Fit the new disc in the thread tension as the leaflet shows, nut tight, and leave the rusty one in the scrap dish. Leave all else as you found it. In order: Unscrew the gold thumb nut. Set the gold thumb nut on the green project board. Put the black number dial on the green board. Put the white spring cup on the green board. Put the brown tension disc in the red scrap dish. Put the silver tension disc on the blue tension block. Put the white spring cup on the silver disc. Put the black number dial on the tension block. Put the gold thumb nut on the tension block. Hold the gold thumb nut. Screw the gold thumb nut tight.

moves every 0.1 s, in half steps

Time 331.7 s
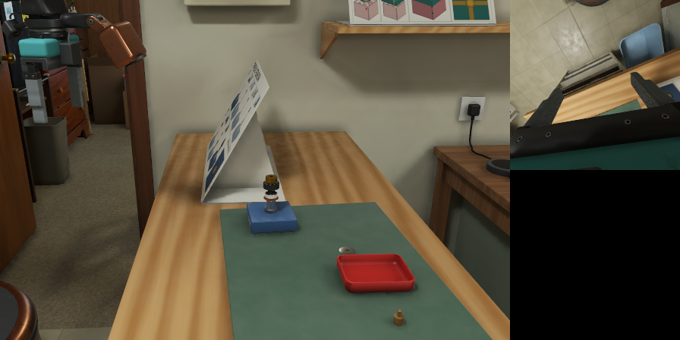C521 R414555456500600500516500599110

R499498502
B505500500
B516500500
R500498500 B532500499
B546500499
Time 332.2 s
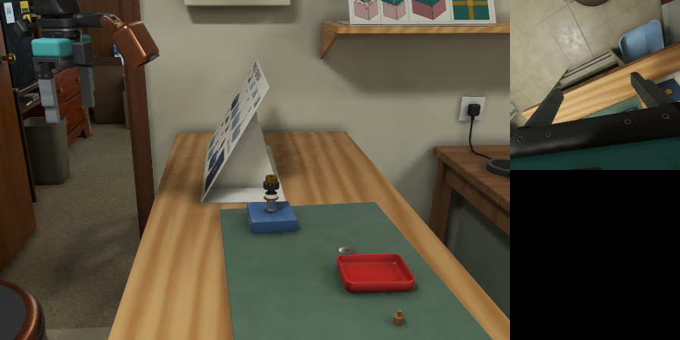C521 R422554455500600500516500599110

B556500499
B560500499
B559500498
B552500498
B540500499
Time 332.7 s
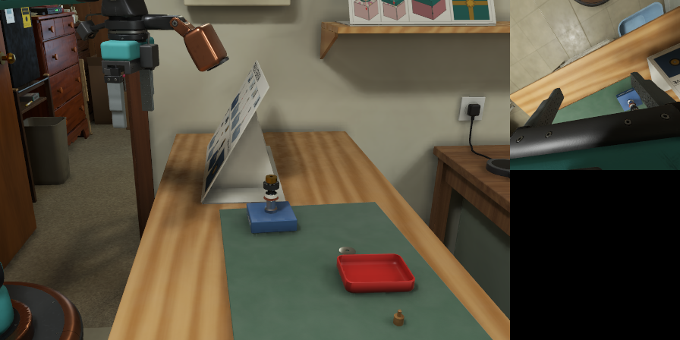C521 R451555449499600500517500599110

B525500500
hold
hold
hold
hold
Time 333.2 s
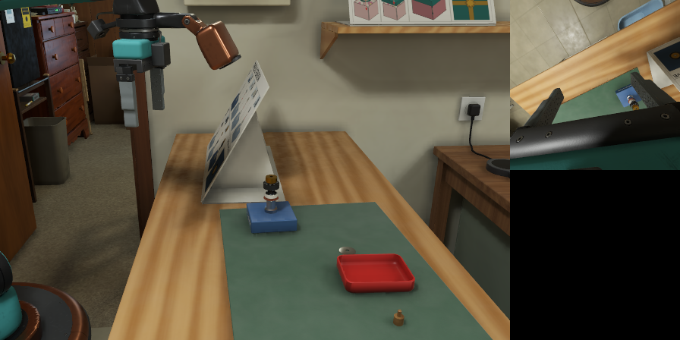C521 R454554449500600500517500599110

hold
hold
hold
R522504507498500492493
R548512515495500482481
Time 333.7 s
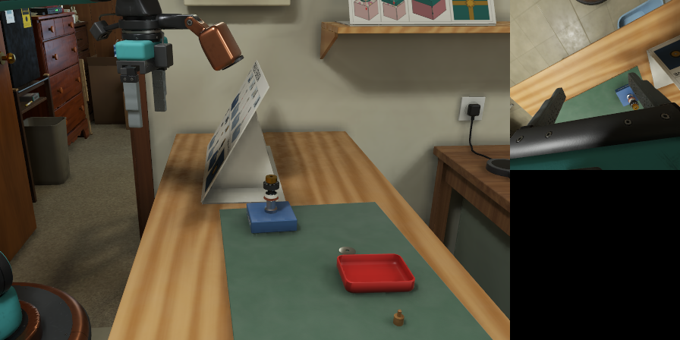C521 R456555449502600500517500599094

R580522525491500470500
R599528533489500463490
R608532537492500466500
R614534538493498474485
R619536542498498484500
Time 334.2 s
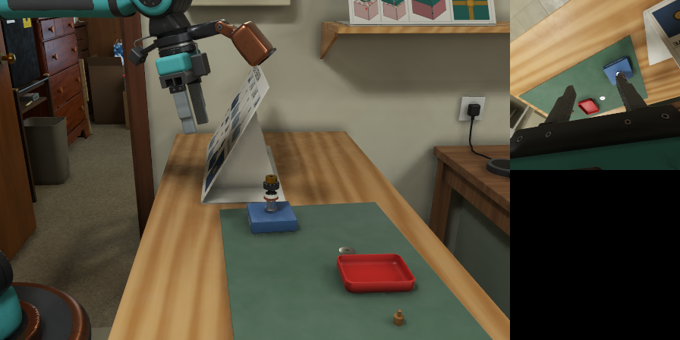C521 R477561456523597494516503599066

R624538545501498491489
R623540547503500502500
R619542546507500512491
R608554544508500524500
R593566541508498532500
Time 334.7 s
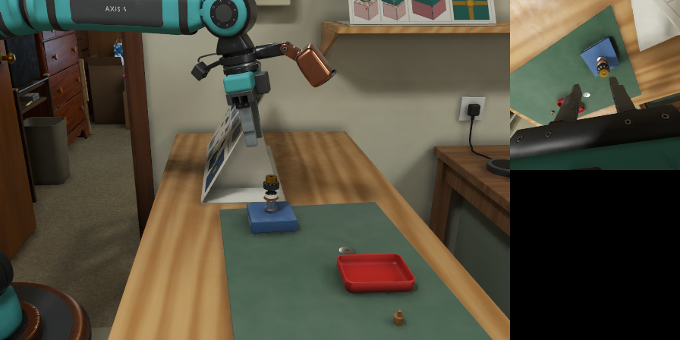C521 R502571465516599497516500599046

R560574529507498533500
R532570517505500528500
R508546506505500518500
R499522502502500508497
hold
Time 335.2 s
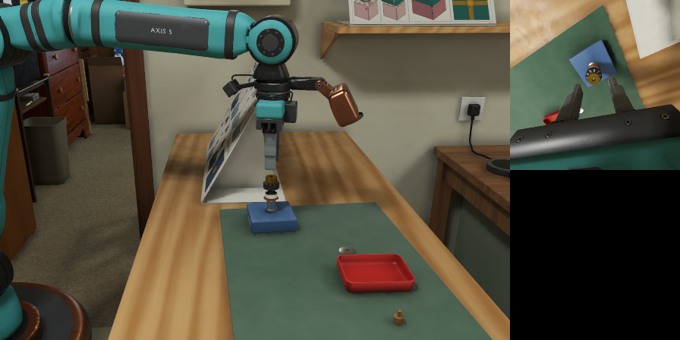C521 R509582468500600500515500599043

hold
hold
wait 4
R497494501
hold
hold
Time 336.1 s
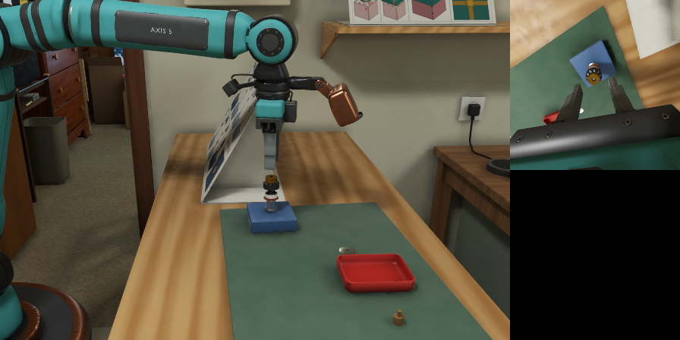C521 R508582468500600500515500599043

hold
hold
R498500499500546500500
R497504498500594500500
R497510498500630500500
R497514498500640500500
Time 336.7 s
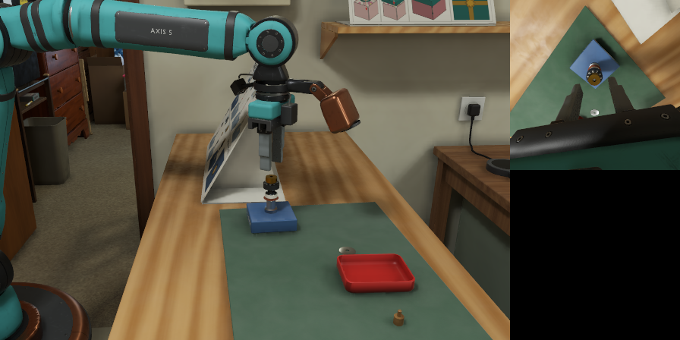C521 R508583468500600500554500584043

R497516498500642500500
R498518499500642500497
R498518499500642500500
R497518501500640500497
R497516501500640500500
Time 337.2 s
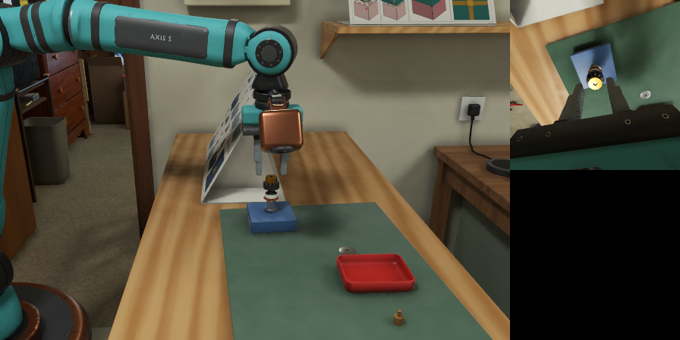C521 R508587467500600500600500497037

R497514501500640500496
R497512501499642502500
R500510500501642503496
R500506500502642501500
R500504500500634500500
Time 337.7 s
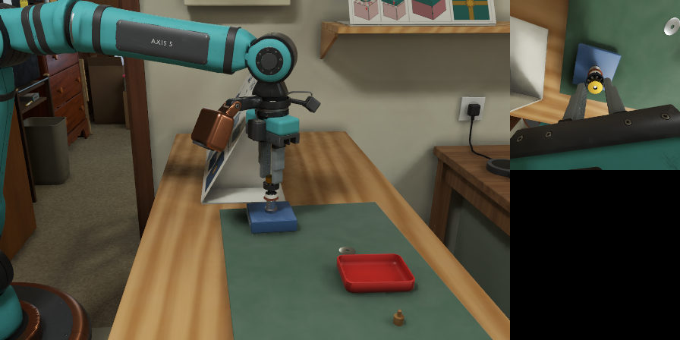C521 R508590467500600500548500412029

R497500501500596500500
hold
hold
hold
hold
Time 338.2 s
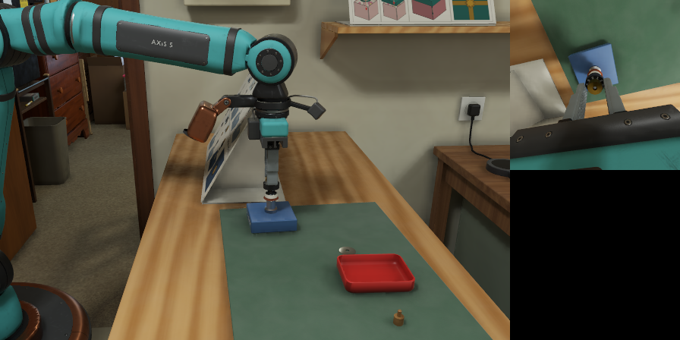C521 R508590467500600500508500400029

hold
R498498499500500500471
hold
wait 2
R497498501500494500500
R497498501500458500500
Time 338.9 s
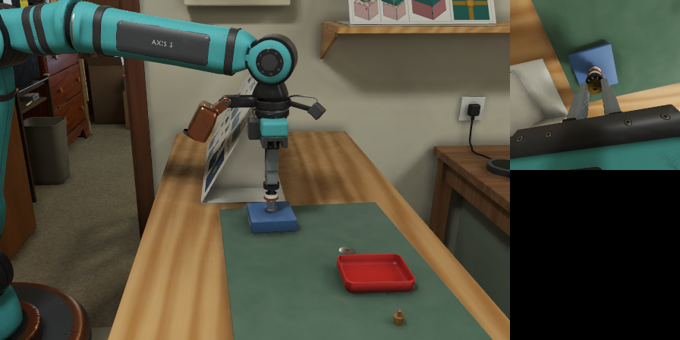C521 R508591467500600500509500400021

R497498501500416500500
R497498501500384500500
R497498501500372500500
R497498501500370500500
R497498501500368500500
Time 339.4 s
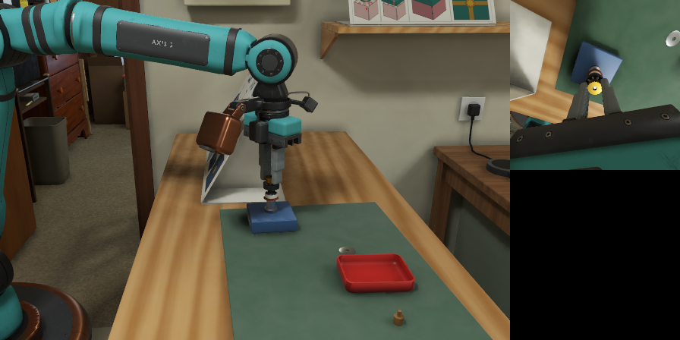C521 R508590467500600500575500433021

R497498501500368500500
R497498501500368500500
R497498501500368500500
R497498501500368500500
R497498501500370500500
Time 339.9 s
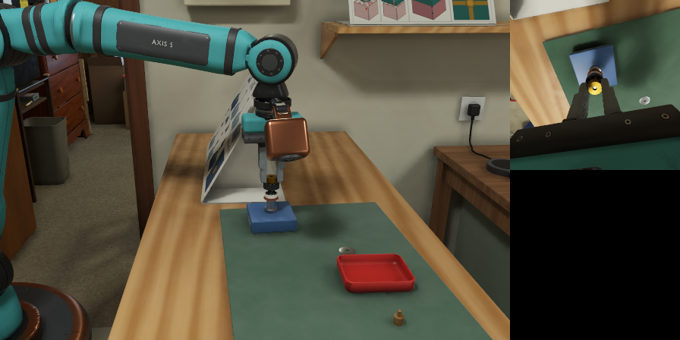C521 R508590467500600500597500524021

R497498501500370500500
R497498501500370500500
R497498501500368500500
R497498501500368500500
R497498501500368500500
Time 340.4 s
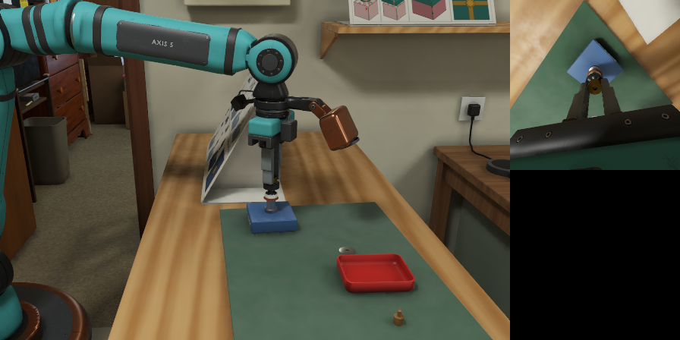C521 R509590467500600500536500593021

R497498501500368500500
R496498499500368500500
R496498499500370500500
R496498499500376500500
R496498499500412500500
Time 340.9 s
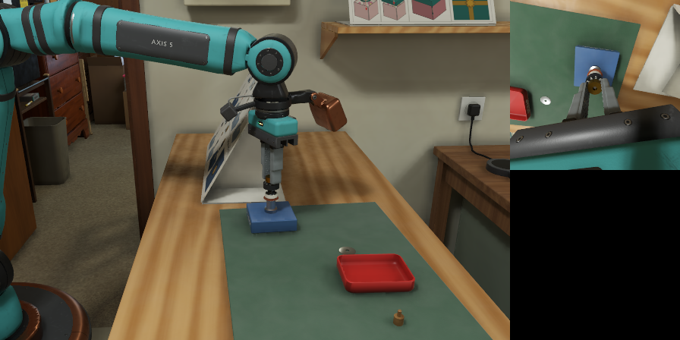C521 R509590467500600500445500584021

hold
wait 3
R497498501500500500500
hold
hold
hold
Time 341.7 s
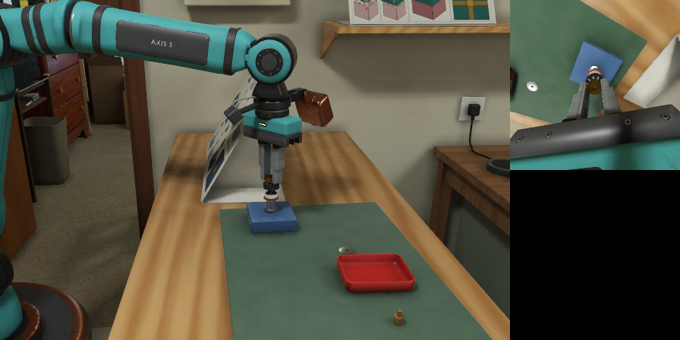C521 R509590467501600500428500570021

R497498501500500500500
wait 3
R497498501500502500510
R497498501500508500507
R496498499500522500500
R498498499500556500500
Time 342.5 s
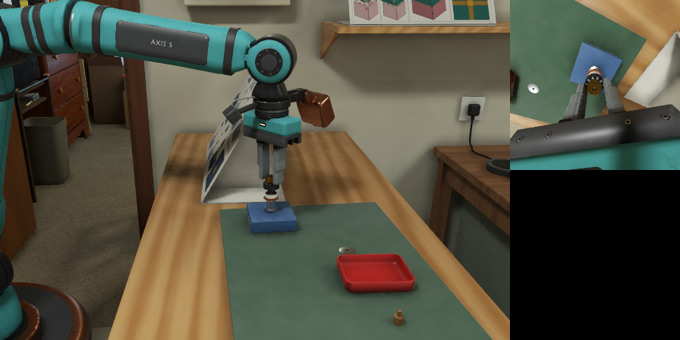C521 R508590467500600500433500574028

R498498499500592500500
R498498499500616500500
R497498501500626500500
R497498501500628500500
R497496501500630500500
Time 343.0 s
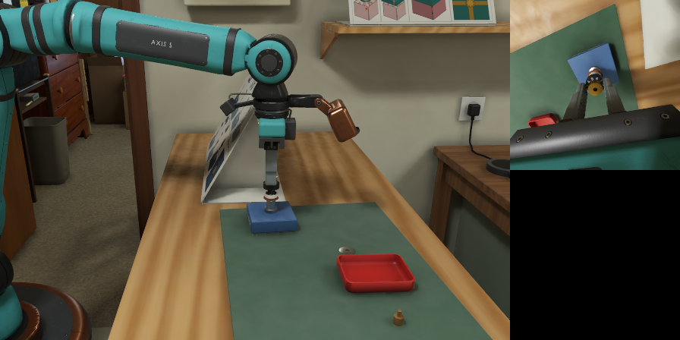C521 R508591467500600500511500599028

R499498502500630500500
R499496502500630500500
R499498502500628500500
R497498501500628500500
R498498499499628502500
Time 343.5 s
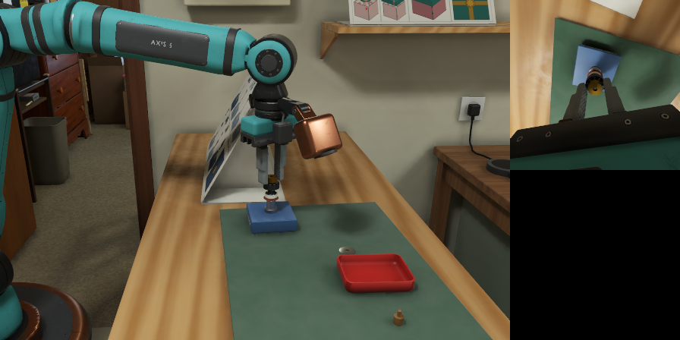C521 R508591467500600501587499549028

R498496499499630502500
R500496500499630502500
R497498501500630500500
R497498501500630500500
R497498501500628500500
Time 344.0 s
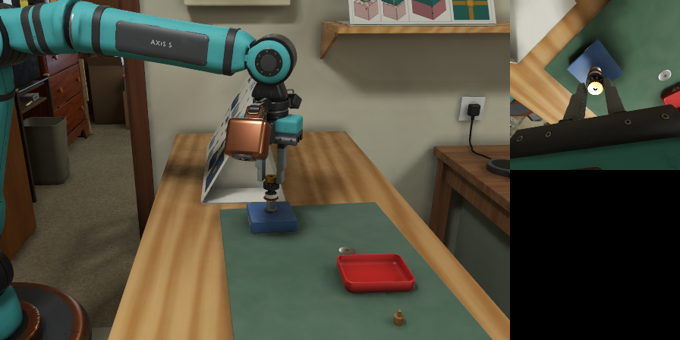C521 R508591467500600500590500457028

R499498502500628500500
R499498502500628500500
R497498501500630500500
R498496499502622501500
R498496499502588501500
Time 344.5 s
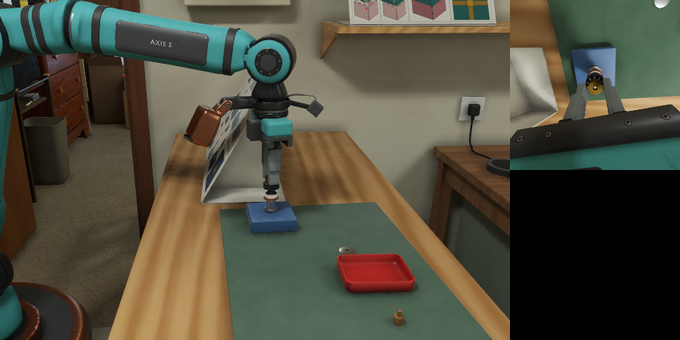C521 R508590467500600500520500402028

hold
hold
R497498501500502500495
hold
R497498501500500500495
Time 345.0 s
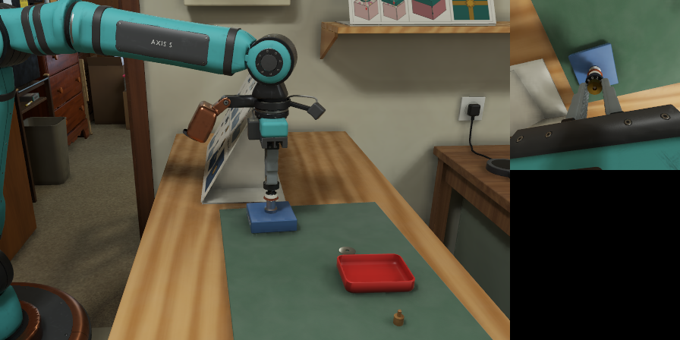C521 R508591467500600500508500400022

R499498502500500500495
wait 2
R497498501500492500495
R498498499500458500500
R498498499500416500500
R497498501500384500500
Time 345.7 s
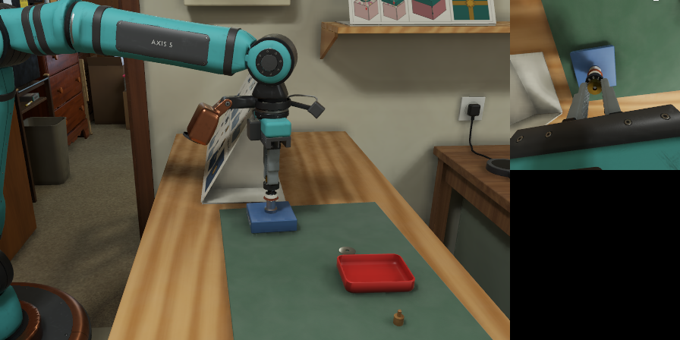C521 R508591467500600500528500404021

R499498502500372500500
R499498502498370499500
R499498502500370500500
R499498502501368498500
R497498501501368498500
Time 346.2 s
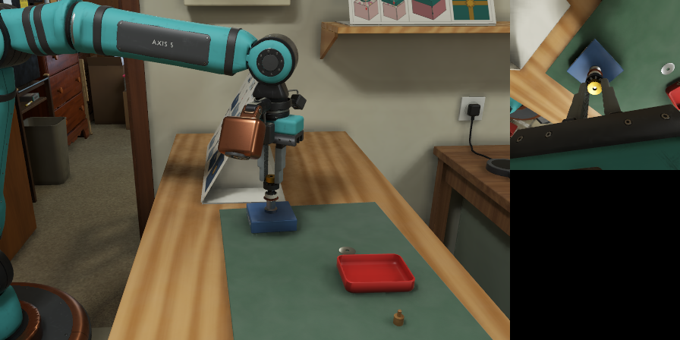C521 R508590467499600500594501466021

R497498501501368498500
R497498501499370497500
R496498502498370499500
R496498502498368499500
R496498502500368500500
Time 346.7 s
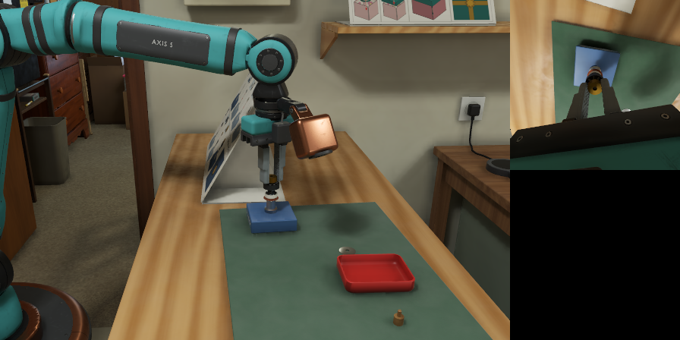C521 R508590467500600500582500558021

R497498501502368501500
R497498501503370499500
R497498501501370498505
R497498501501368498500
R497498501500368500500
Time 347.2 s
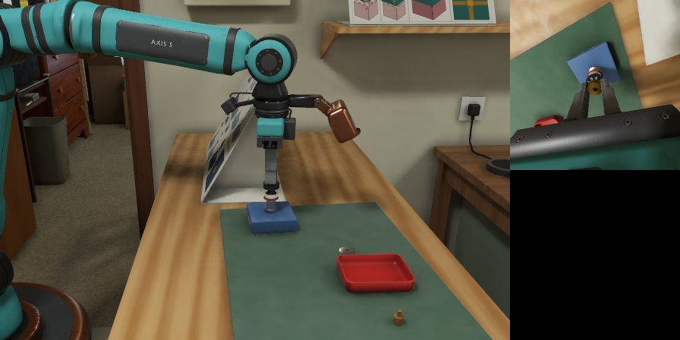C521 R508590467500600500499500600021

R497498501500368500500
R497498501500376500500
R497498501500412500500
R497498501502452501500
hold
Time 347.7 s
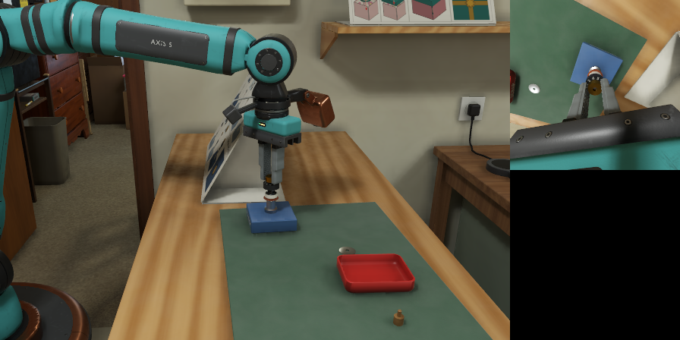C521 R508590467500600500430500571021

hold
hold
hold
R497498501500508500510
R497498501500520500508
R497498501500556500500
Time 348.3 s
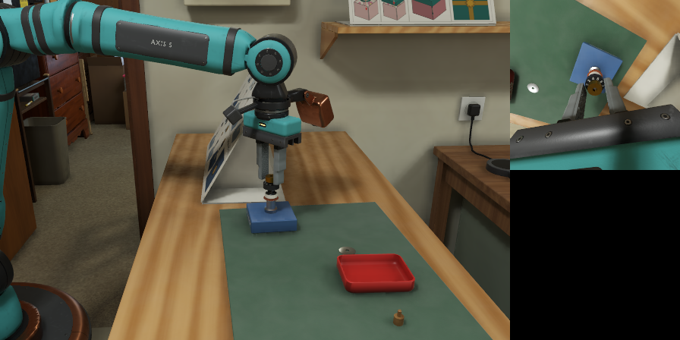C521 R508590467500600500431500573029

R499498502500590500500
R500498500500616500500
R499498502500626500500
R497496501500630500500
R497496501500630500500
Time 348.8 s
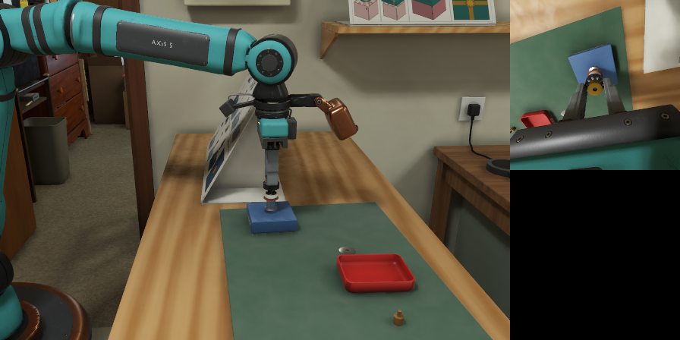C521 R508591467500600500502500600029

R497496501500630500500
R498498499500628500500
R498498499500628500500
R498498499499630502500
R499496502499630502500
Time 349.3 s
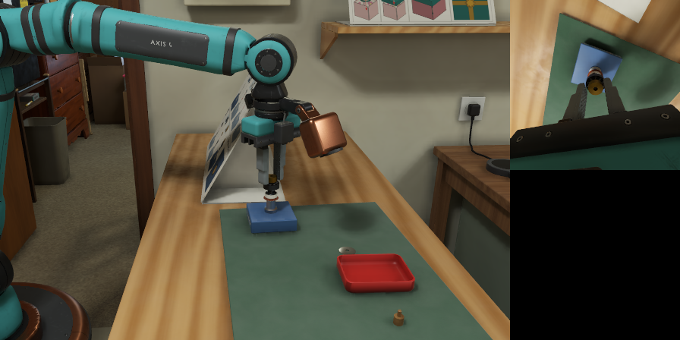C521 R508590467500600501582499557029

R499496502499630502500
R499496502500628500500
R497498501500628500500
R497498501500628500500
R497498501499630502500
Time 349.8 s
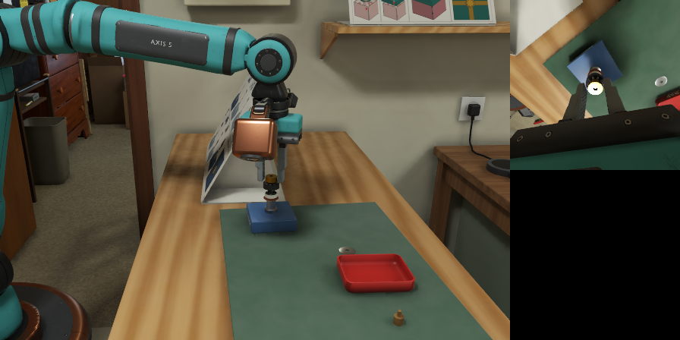C521 R508590467500600500594500466029

R500496500499630502500
R500496500500630500500
R498498499500628500500
R497498501500622500500
R497498501502588501500
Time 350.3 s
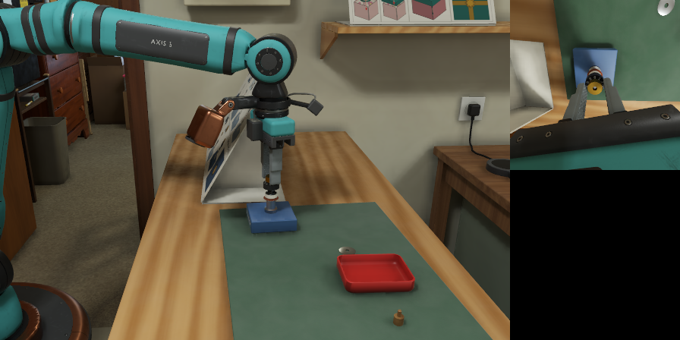C521 R508590467500600500528500404029

hold
hold
R497496501500502500495
hold
hold
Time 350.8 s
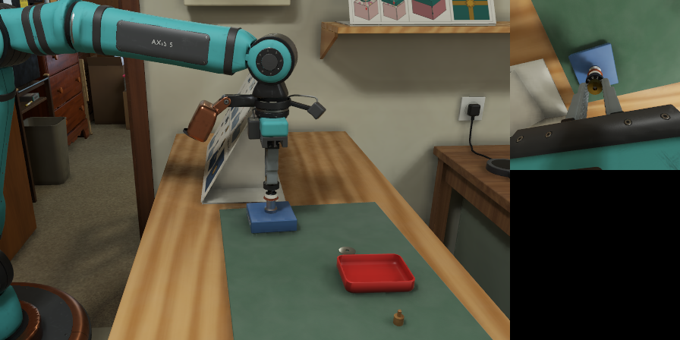C521 R508590467500600500508500400024

R498498499500500500495
hold
R497498501500500500495
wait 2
R497498501500492500500
R497498501500456500500
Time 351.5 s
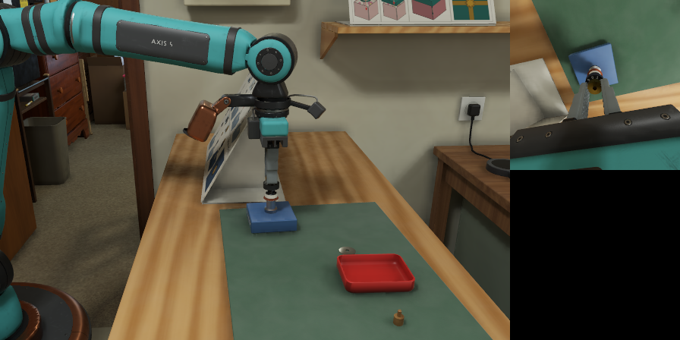C521 R508590467500600500510500401021

R497498501500416500500
R497498501500384500500
R499498502500372500500
R499498502500368500500
R499498502500368500500
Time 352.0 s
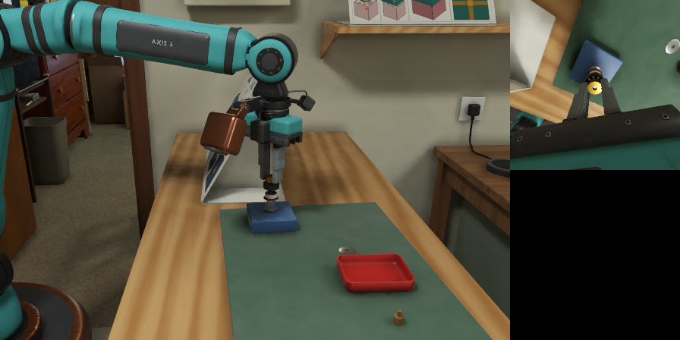C521 R508590467500600500581500441021

R497498501501368498500
R497498501501368498500
R497498501501368498500
R497498501500368500500
R496498502500368500500
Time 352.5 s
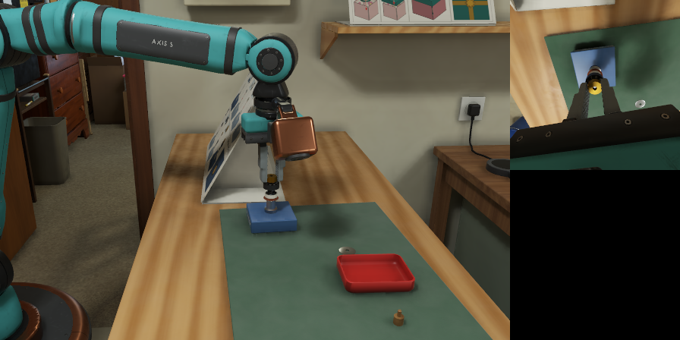C521 R508590467500600500595500532021

R496498502500368500500
R496498502500368500500
R496498502500368500500
R496500502500368500500
R496500502500368500500
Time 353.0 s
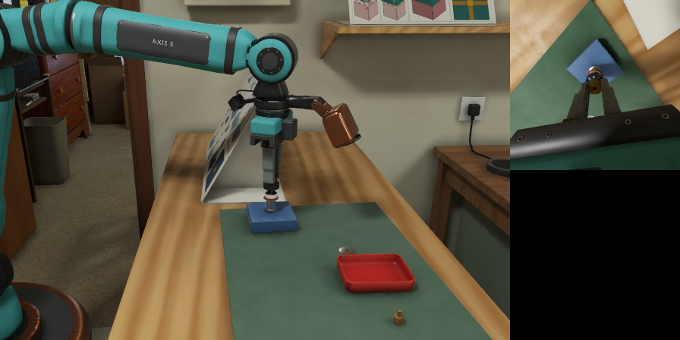C521 R509590467500600499528501596021

R496500499502368501500
R496500499502368501500
R496500499502368501500
R496500499502376501500
R496500499502410501500
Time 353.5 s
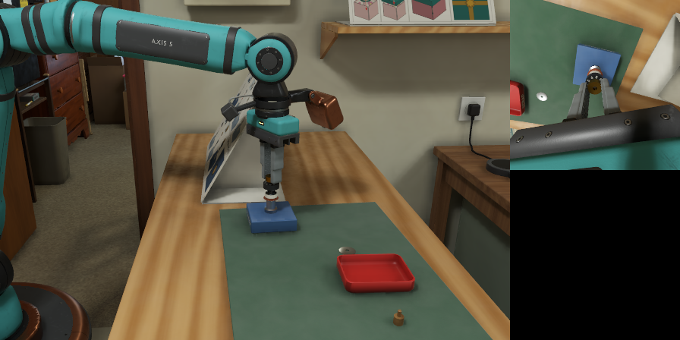C521 R509590467501600500439501579021

hold
hold
hold
hold
R497498501500500500500
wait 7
R497498501500502500510
